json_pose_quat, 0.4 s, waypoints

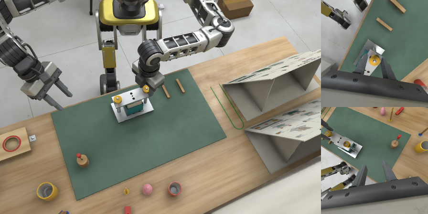R 525 -250 191, 27 45 -85, 86 -51 0, 44. L 460 27 124, 0 0 -100, 80 61 0, 38. Base. Camera 949 -64 959, -44 14 -89, 12 99 10
{"right": {"position": [0.525, -0.250, 0.191], "rotation": [0.136, -0.836, -0.477, -0.237], "gripper": 0.044}, "left": {"position": [0.460, 0.027, 0.124], "rotation": [0.000, -0.444, -0.896, 0.002], "gripper": 0.038}, "base": [0.000, 0.000, 0.000]}

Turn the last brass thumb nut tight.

{"right": {"position": [0.525, -0.250, 0.190]}, "left": {"position": [0.460, 0.026, 0.122], "rotation": [0.000, -0.231, -0.973, 0.002]}}
